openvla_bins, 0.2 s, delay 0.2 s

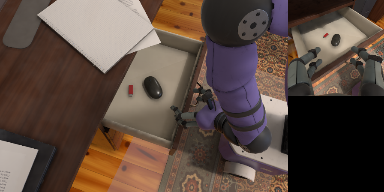R 140 26 773, -47 -28 84, 78 -58 24, 79, tips 18 -48 147, 18 47 146, -18 48 147, -18 -48 146. Camera 1347, 0 -38 -93

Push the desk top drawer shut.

145 154 143 128 124 119 161 128 128 128 128 128 128 128 128 128 128 128 128
